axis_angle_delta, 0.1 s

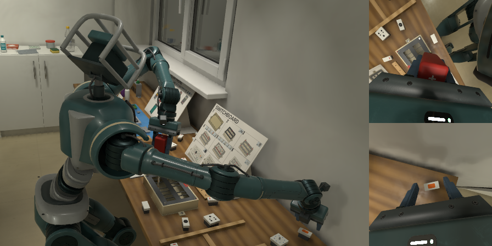R 667 -438 70, 46 24 -85, 46 -89 0, 62. L 238 -75 224, -18 -17 -97, -72 70 1, 42. Base. Camera -194 -1115 814, 41 83 -38, 91 -41 9

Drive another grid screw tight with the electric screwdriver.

right position: 0.0 0.0 0.0
left position: 0.1 -4.7 0.1; rotation: -0.58 -0.41 -0.71 0.8; gripper: 2.5
base: 0.0 0.0 0.0
